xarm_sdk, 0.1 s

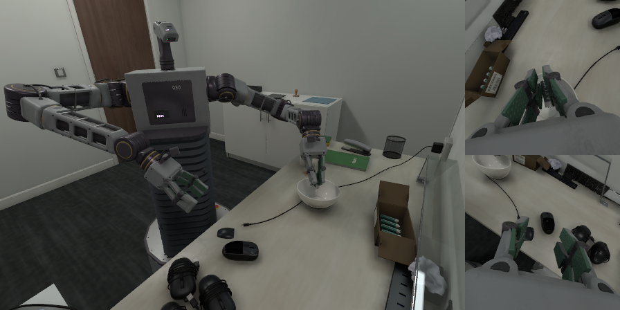R 601 113 155, 32 72 -62, 91 -41 -1, 60. L 521 523 122, 70 -10 -70, -15 -99 -1, 13. Camera 1167 180 544, -90 8 -42, 11 99 -4
right.set_servo_cartesian([600.6, 112.8, 155.5, -179.4, -51.8, 65.2])
right.set_gripper_position(456)
left.set_servo_cartesian([521.2, 523.2, 122.3, -179.5, -45.2, -8.8])
left.set_gripper_position(96)

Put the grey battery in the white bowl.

right.set_servo_cartesian([600.8, 113.0, 155.4, -179.4, -51.8, 65.2])
left.set_servo_cartesian([512.8, 538.4, 122.4, -179.6, -45.2, -1.8])
left.set_gripper_position(51)
